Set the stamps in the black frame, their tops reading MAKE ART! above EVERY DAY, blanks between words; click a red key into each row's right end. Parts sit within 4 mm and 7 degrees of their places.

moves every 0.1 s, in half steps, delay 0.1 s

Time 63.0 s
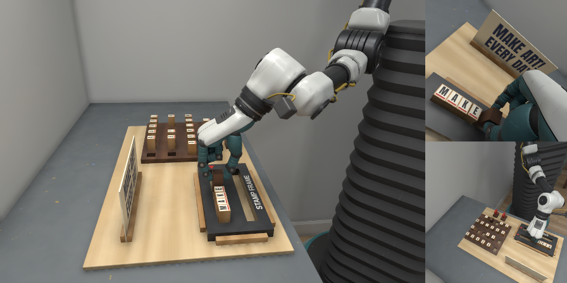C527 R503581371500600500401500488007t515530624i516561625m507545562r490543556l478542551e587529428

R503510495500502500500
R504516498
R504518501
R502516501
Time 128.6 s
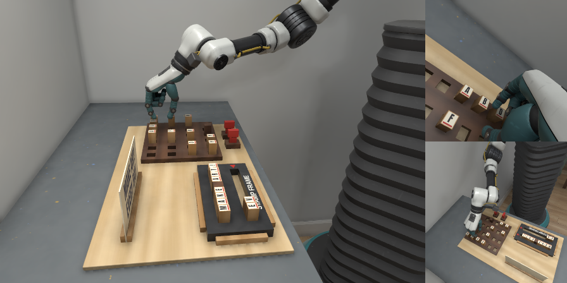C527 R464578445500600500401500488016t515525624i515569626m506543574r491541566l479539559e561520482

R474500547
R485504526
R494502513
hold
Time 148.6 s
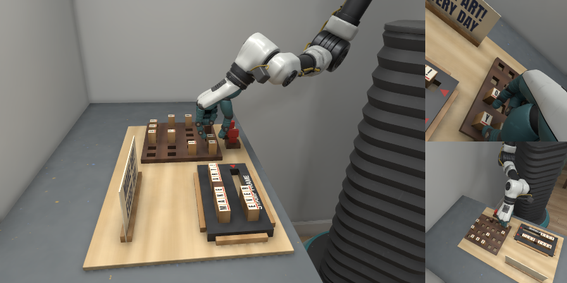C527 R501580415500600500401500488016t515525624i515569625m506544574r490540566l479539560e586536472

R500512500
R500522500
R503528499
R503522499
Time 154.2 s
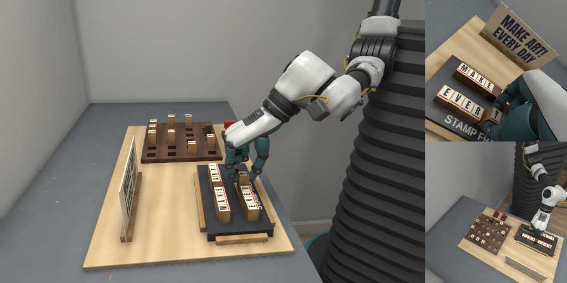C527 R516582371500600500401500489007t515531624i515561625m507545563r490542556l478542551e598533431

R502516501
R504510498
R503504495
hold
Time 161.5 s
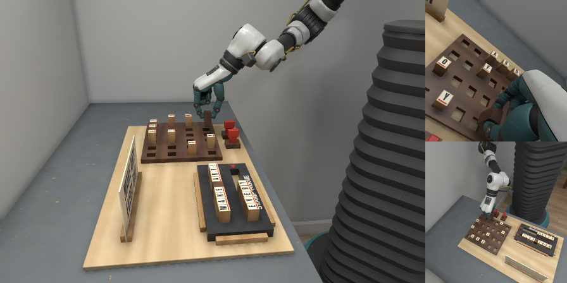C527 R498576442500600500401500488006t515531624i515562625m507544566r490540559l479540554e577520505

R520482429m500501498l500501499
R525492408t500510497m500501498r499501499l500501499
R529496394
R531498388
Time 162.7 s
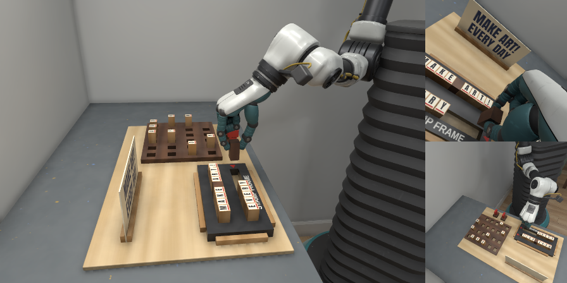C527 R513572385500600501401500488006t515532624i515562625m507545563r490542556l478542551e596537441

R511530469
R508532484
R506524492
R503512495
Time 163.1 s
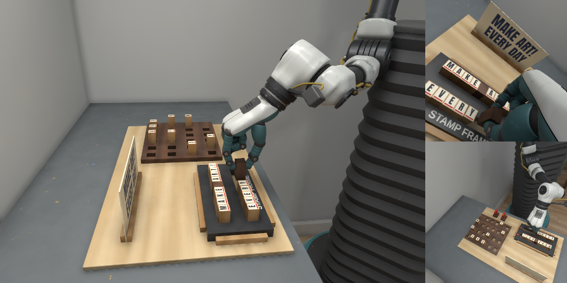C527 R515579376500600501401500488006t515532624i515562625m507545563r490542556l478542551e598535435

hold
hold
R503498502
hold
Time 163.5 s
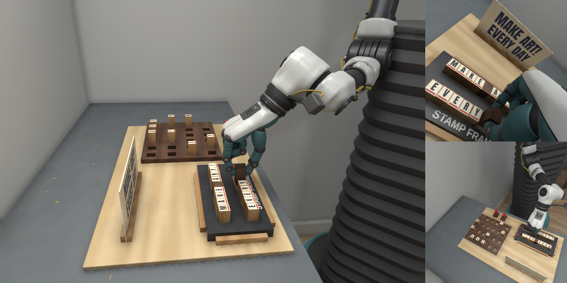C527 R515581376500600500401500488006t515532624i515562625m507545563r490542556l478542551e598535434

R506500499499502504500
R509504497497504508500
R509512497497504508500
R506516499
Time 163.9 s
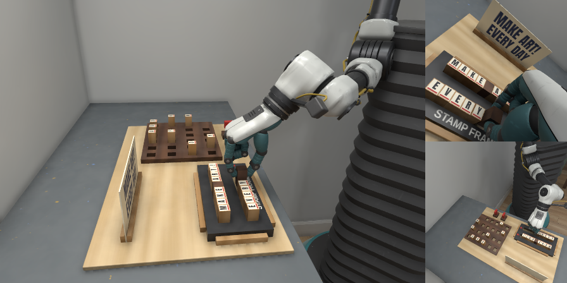C527 R516582375497600499401497489006t515532624i515562625m507545563r490542556l478542551e599535435

R502518501
R502518501
R501510498
R503504495
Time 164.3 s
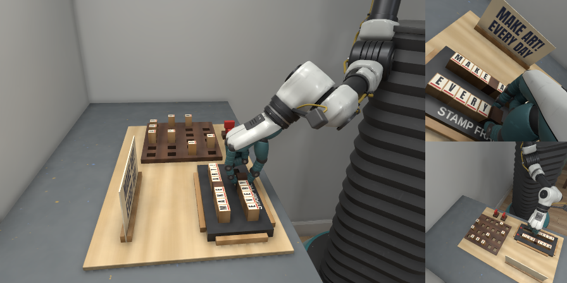C527 R516586375496600499401496490006t515532624i515562625m507545563r490542556l478542551e600536435

hold
R503498495
hold
hold
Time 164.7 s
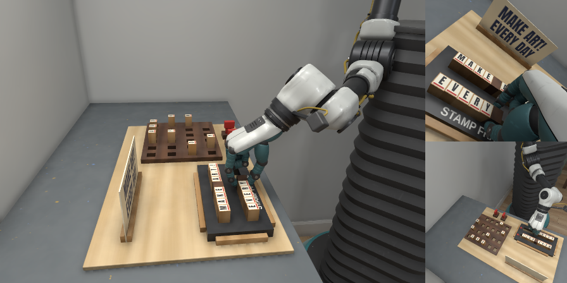C527 R516587375496600499401496490006t514532624i515562625m507545563r490542556l478542551e600535434

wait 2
Rt502508498i501493498
Rt500503499i500498499
Rt500499500i500501500
Rt500497500i500503500
Rt500496500i500503500
hold
Rt501497500i500502500m500499504r500498502l500499501
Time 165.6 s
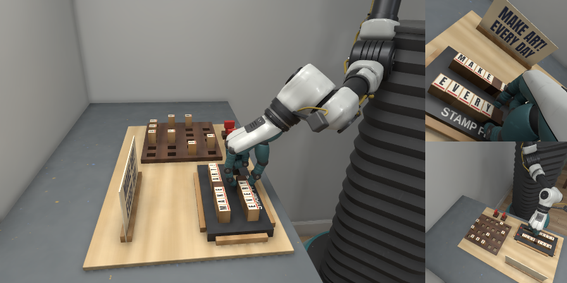C527 R516587374496600499401496490011t514529624i515565625m507545563r490542556l478542551e600535434

Rt501498500i500502500m500498507r500498506l501498505
R502496501t501498501m500498507l500499504
R502486501i500501501m500498504l500499503
R502474501m500500502r500500502l500500502
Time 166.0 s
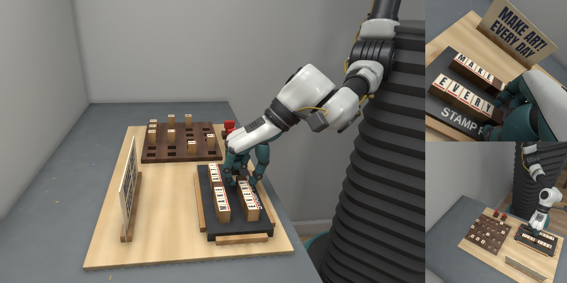C527 R516587374496600499401496490014t515526624i515568625m507543569r490540561l478540555e600535434

R501462503m500500502r500500502
R496460509m500500502r500500502l501500502
R482466524m500500502r500500502
R468478541r500500502l500500502
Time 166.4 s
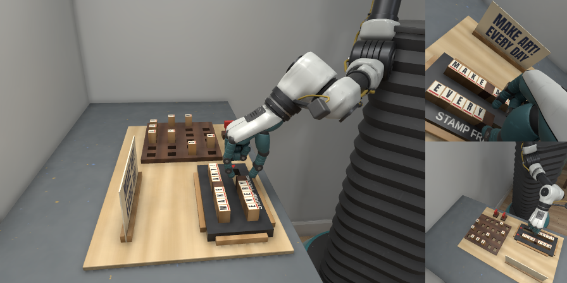C527 R516581375496600499401496490015t515525625i515568626m507542572r490540564l478540557e600535435

R453490560501500498500m500501501r500500502l500500502
R441496574m499501501
R434496581501498498500
R435496584m500501501
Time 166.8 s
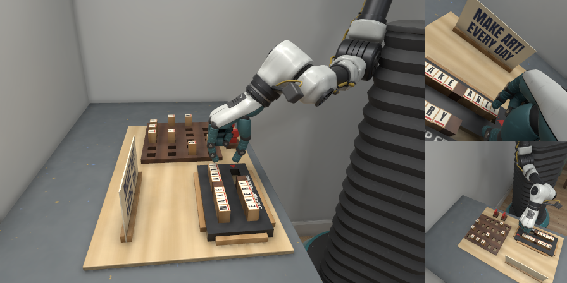C527 R506578387496600499401496490015t515525625i515568626m507543573r490540566l478540559e592536443

R436496582
R437496581501500498500
R434494581
R434496581
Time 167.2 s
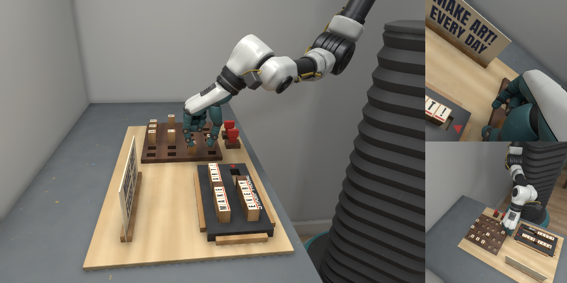C527 R492578404498600500401498489016t515525625i515568626m507543574r490540566l478540559e581535457

R434496581500500500500
R434496581
R436496582501498498500
R437496581
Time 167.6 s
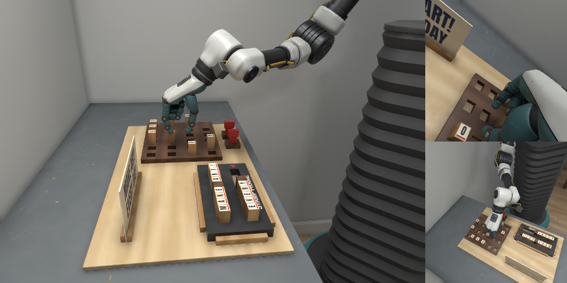C527 R478578421498600500401498489016t515525625i515568626m507543574r490540566l478540559e570529470

R434494581
R436496578500500500500
R446498567
R460500553
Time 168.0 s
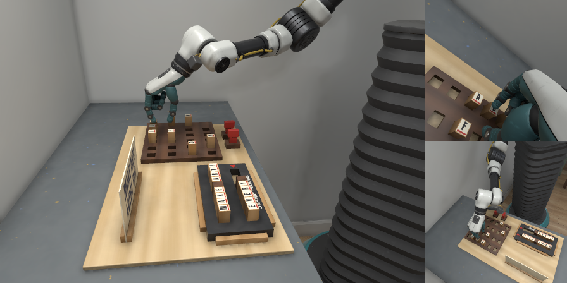C527 R464578439500600500401500488016t515525625i515568626m507543574r490540566l478540559e561521477

R475502534
R488502518
R498502506
R502498501
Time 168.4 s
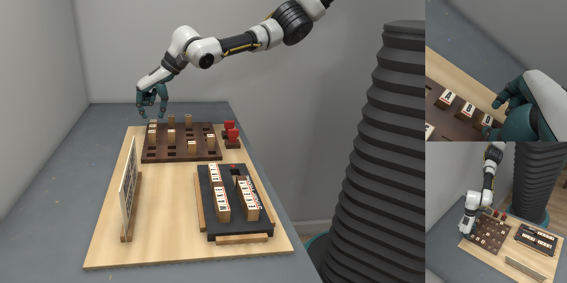C527 R457580447500600500401500488016t515525625i515568626m507543574r490540566l478540559e558518477

hold
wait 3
R504494501
hold
hold
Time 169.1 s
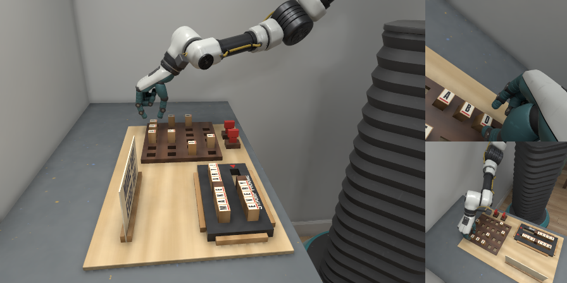C527 R457580447500600500401500488016t515525625i515568626m507543574r490540566l478540559e558518477

hold
R504504501
R503512502
R504522501
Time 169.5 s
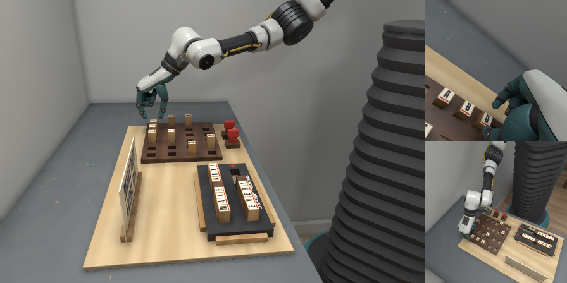C527 R458581447500600500401500488016t515525625i515568626m507543574r490540566l478540559e558518477

R503524499500500500500
R503522499
R503514499
hold
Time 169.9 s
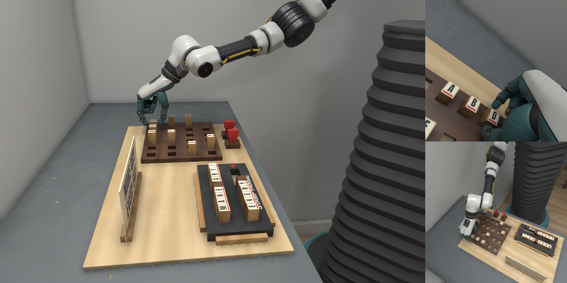C527 R458586447500600500401500488016t515525625i515568626m507543574r490540566l478540559e558519473

hold
hold
R502496501
Rt500506500i500494500
R503496499
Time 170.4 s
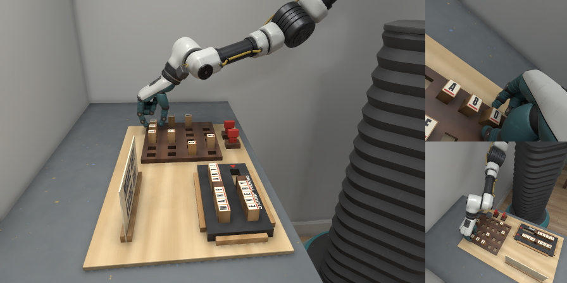C527 R458587448500600500401500488015t515525625i515568626m507543574r490540566l478540559e558519472

Rt500504500i500496500
Rt500506498i500494498r500500499
R503494499t500510497i501490497m500500497r500500497l501500498
R503484499t501510497
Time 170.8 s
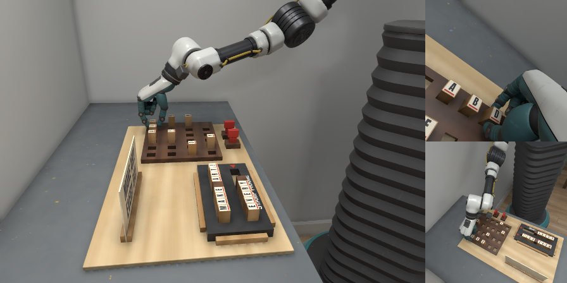C527 R458587448500600500401500488007t515531624i515562625m507544574r490540566l478540559e558519472

R503468499t501511497i502489497m500500497r500500497l501500497
R503452502m500500497r500500497
R504442501m500500497l500500498
R509442494m500500497r500500497l500500498
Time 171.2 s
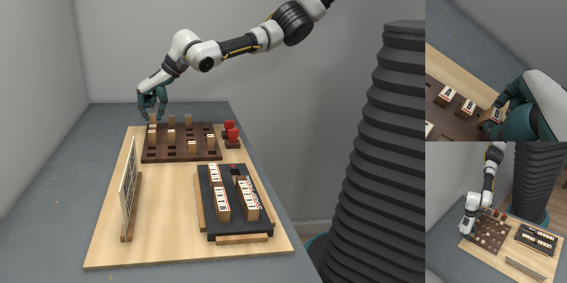C527 R458580448500600500401500488006t515531624i516562625m507544570r490540562l479540556e558518476

R517452482t501510497i501490497m500500497l500500498
R530468465i501491497m500500497r500501497l500501498
R546482449t501509498m500500497r500501497l500501498
R561490433m500500497l500501498
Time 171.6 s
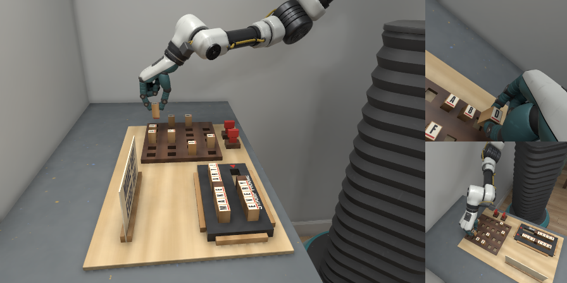C527 R462572443500600500401500488006t515532624i515562625m507544566r490541559l479540553e559518481

R568494423r500501498l500501498
R571498418
R571498418i501492498m500501499r499501499
R571498418t501509498r499502499
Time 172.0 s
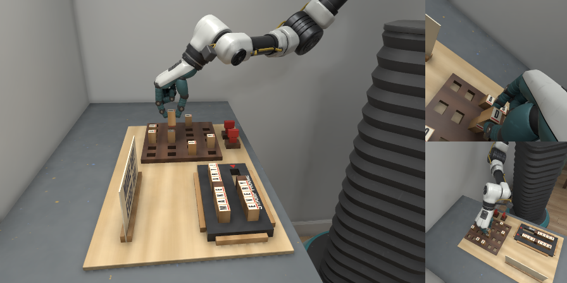C527 R476572427500600500401500488006t515531624i515561625m507544564r490542556l478542551e566525477

R570496419t501508498
R570496419t501507498i501493498r500501500
R572496420t501506498i501494498m500500501r500500501
R573498419t501505499m500500502r500499502l501500501
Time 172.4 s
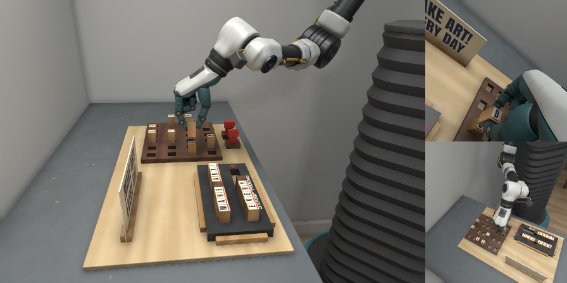C527 R490571410500600500401500488007t515531624i515562625m507545563r490543556l478542551e576532465

R570498419i501495499l501499502
R570498419t501509498i501492498
R571500422t501511497i502490497l500500499
R562504431t500509497i501490497m500500499r500501499
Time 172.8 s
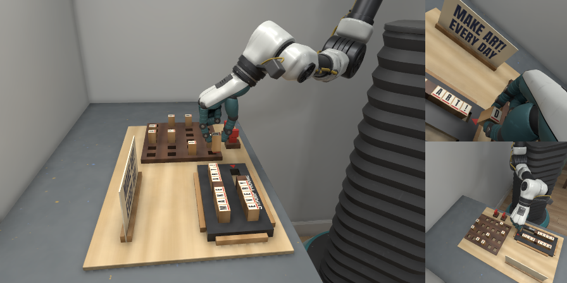C527 R505572393500600500401500488007t515532624i515562625m507545565r490542558l479541553e588536450

R549512444t500508498i501491498r500501498
R535524461t501507498i501492498r500501499
R524530475
R513532487t501506498i501493498l500500501
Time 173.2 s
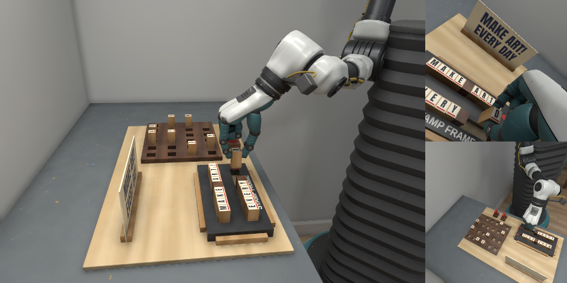C527 R514576382500600500401500488007t515531624i515562626m507545564r490543557l478541551e597536439

R509526494t500505499i500494499m499500501r500499501
R507514497m499499502r500499502l501499502
Rt500506499i501494498
Rt501505499i501495498m500500502
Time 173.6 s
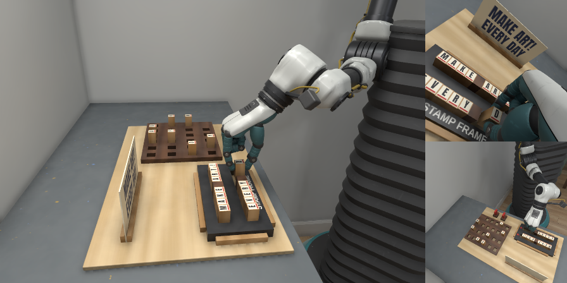C527 R515581381500600500401500488007t515531624i515562626m506544565r490542558l478541553e598536438

R502498501t501504499i501496499m500500502r500500501l500500501
Rt500503499i500497499m500500503r500499502l500500502
R504500498498500503500t500505499i500495499
R507504497497500508500
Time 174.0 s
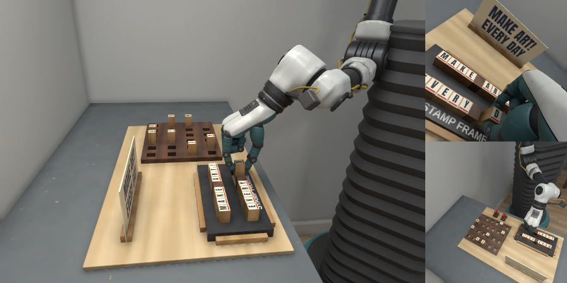C527 R515581381500600500401500488007t515531624i515562626m506544568r490541560l478540554e598536439

R506512499t500506499i501494499
R503518499m500500499r500500499
R500518500t500504499i501495499
R502516501t500503499i500496499m500500501r500500501
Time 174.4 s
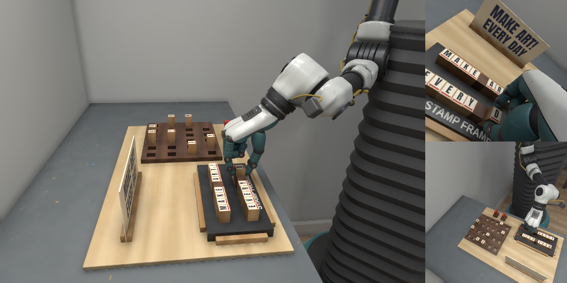C527 R515584380497600499401496488007t515531625i515562626m506544568r490541560l478540555e600537439

R502510497i500497499l501500501
R503504495t500503499m500500502r500500502
R503500495t500502499i500498499m500500502r500500502l500499502
R502500497m500500502
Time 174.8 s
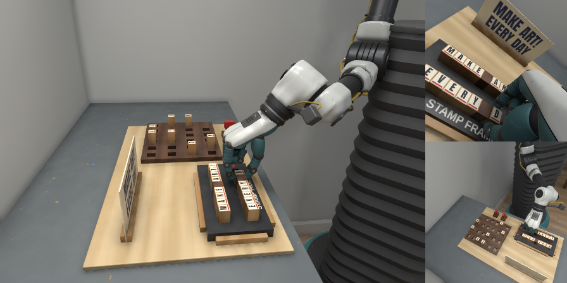C527 R515587380497600499401496488007t515531624i515563626m506544569r490541562l479540556e600537439

Rt501504499i501496499
Rt501508498i501492498l501500499
Rt501512497i502488496m500500497r500500497l501501498
Rt501512497
Rt501509498i501491498m500500498r500500498
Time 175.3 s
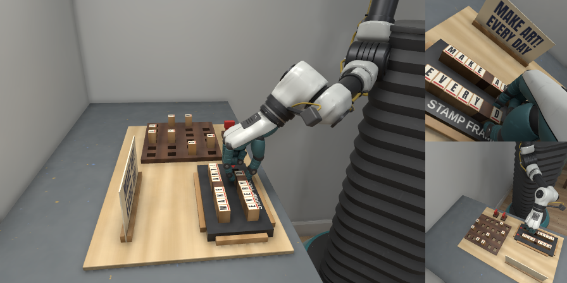C527 R515587379497600499401496488006t515531624i516561625m506544569r490541561l479540556e600537438

R503496499t500503499i500498499m500500501r500500501l500499501
Rt500499500i500502500m500500502r500500502
Rt500496500i500503500m500500502
Rt500495500i500505500r500500501
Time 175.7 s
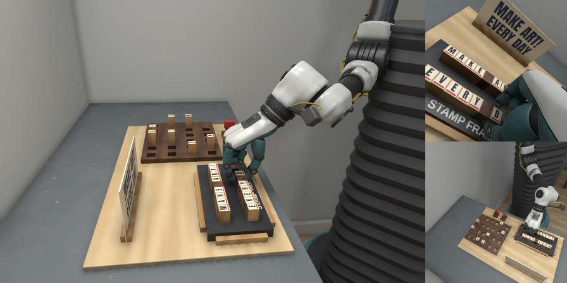C527 R515587379497600499401496488008t515530624i515563625m506544570r490541562l479539556e600537438

Rt500494500i499506500m500500502r500500502l500500502
Rt500497500m500500502
Ri500502500m500500502r500500502
Rm500500502r500500502l500500502
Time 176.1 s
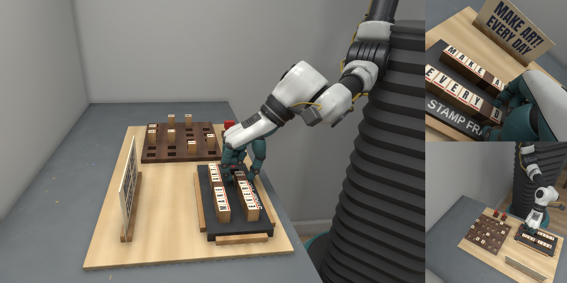C527 R515587379497600499401496488016t515525624i515569625m507544572r490541564l478539558e600537438

R502486501
R502472501m500500502
R498462503
R493460507
R478466522
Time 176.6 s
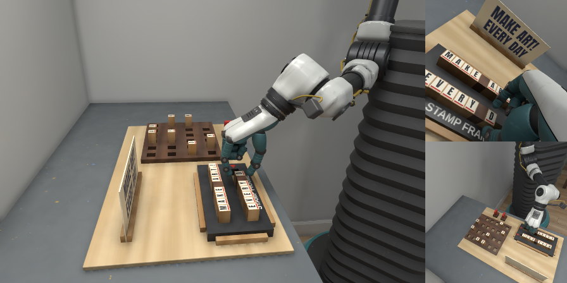C527 R515583379497600499401496488016t515525624i515569625m507543574r490541566l478539560e600537439

R462478535
R441490552
R425496566501500498500
R420496574
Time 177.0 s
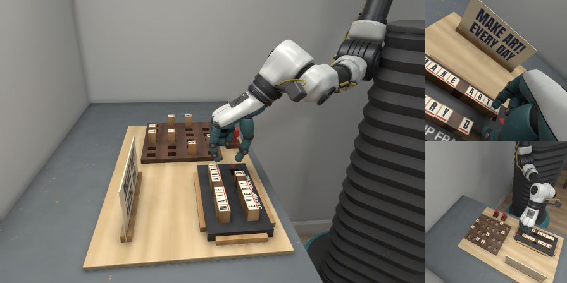C527 R507578386497600499401496488016t515525624i515569625m507543574r490541566l478539560e593537444

R418494573501500498500
R421496572
R421496572
R421496572500500500500
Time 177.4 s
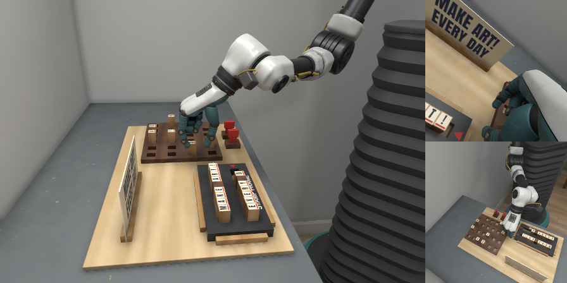C527 R490578402498600500401498488016t515525624i515569625m507543574r490541566l478539560e579533455

R418494573501500498500
R418494573
R421496572
R434498560500500500500
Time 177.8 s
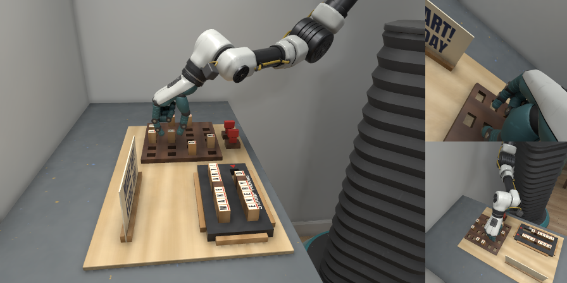C527 R472578418500600500401500488016t515525624i515569625m507543574r490541566l478539560e567527462

R449500548
R470502531
R485502516
R496500507
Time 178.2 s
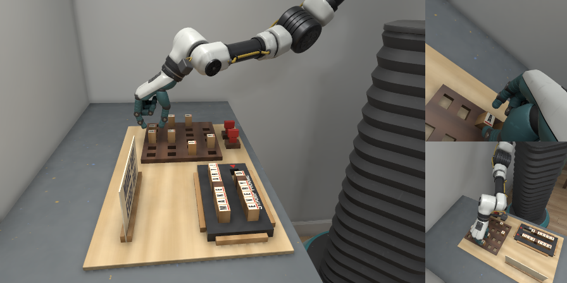C527 R461579428500600500401500488016t515525624i515569625m507543574r490541566l478539560e559521463

hold
hold
R503496499
hold
R503504499
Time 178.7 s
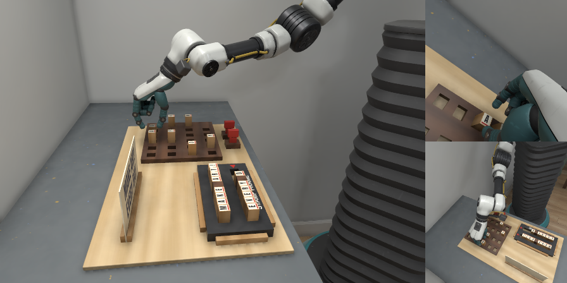C527 R460580429500600500401500488016t515525624i515569625m507543574r490541566l478539560e559520463

R503512502
R503520502
R503524502
R503522499
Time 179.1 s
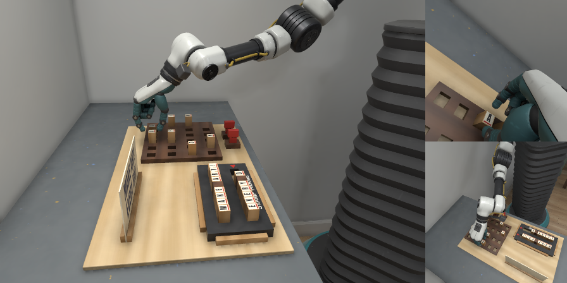C527 R460583429500600500401500488016t515525624i515569625m507543574r490541566l478539560e559520461

R504514498500500500500
hold
hold
R502496501
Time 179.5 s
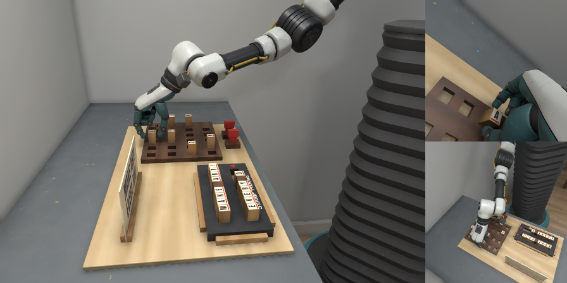C527 R460587429500600500401500488016t515525624i515569625m507543574r490541566l478539560e558520459

hold
hold
Rt500505500i500495500
hold
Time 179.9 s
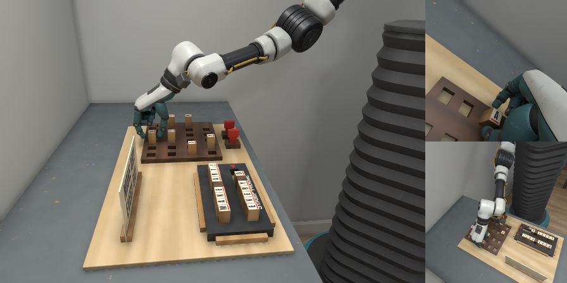C527 R460587429500600500401500488016t515525624i515569625m507543574r490541566l478539560e558520459

Ri500495500
Rt500504500i500496500
Rt500503499i500496499m500500499l501500499
Rt501507498i501492498m500500497r500500498l501500498
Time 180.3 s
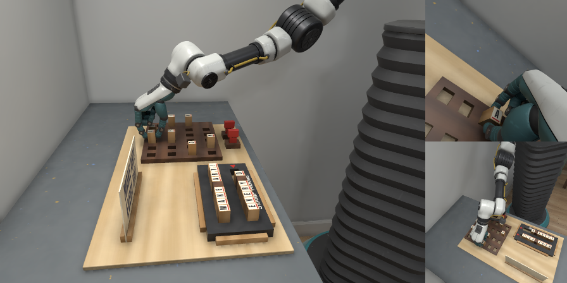C527 R460587429500600500401500488008t515530624i515563626m507543574r490541566l478539560e558520459

R504492501t501511497i502489497r500500497l501500497
R504482501m500500497
R502468501m500500497r500500497l501500497
R502454501m500500497r500500497
